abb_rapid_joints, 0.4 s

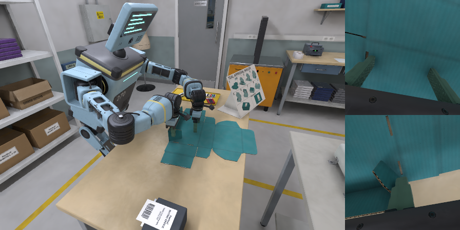R joints 106 36 -87 110 -100 89 -106, 458 -136 60, 0 0 -100, 0 -100 0, 0. L joints 101 13 -83 74 -107 89 -119, 559 45 15, 0 0 -100, 1 -100 0, 100. Torso joints 398. Base. Camera 690 -885 650, -26 82 -51, 96 29 -2
T_ROB_R: MoveAbsJ [106.3,36.0,-87.3,110.2,-99.8,89.4,-106.1], vmax, fine, tool0;
T_ROB_R: g_MoveTo 0.0;
T_ROB_L: MoveAbsJ [100.7,13.0,-82.8,74.2,-106.5,88.7,-118.9], vmax, fine, tool0;
T_ROB_L: g_MoveTo 99.5;
Set_torso [398.0];
Set_base [0.0,0.0,0.0];

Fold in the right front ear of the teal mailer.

T_ROB_R: MoveAbsJ [105.5,28.9,-87.6,112.1,-100.8,90.6,-97.2], vmax, fine, tool0;
T_ROB_L: MoveAbsJ [99.7,13.1,-83.0,73.6,-106.7,87.2,-119.7], vmax, fine, tool0;
T_ROB_L: g_MoveTo 99.7;
Set_base [-0.1,0.1,0.0];
